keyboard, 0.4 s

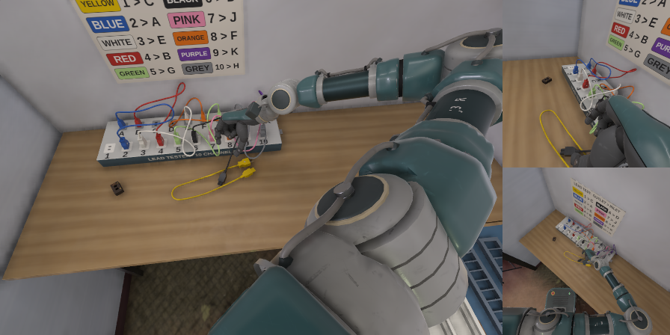R -67 523 404, -29 89 -35, -79 -2 61, 32, tips 15 14 124, 15 80 125, 7 43 74, -10 40 66, -21 39 59. Base. Head -45 57. Camera 696, 0 84 54, 100 0 0

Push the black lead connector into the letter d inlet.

> a13 f73 w21 k10 q12 j5
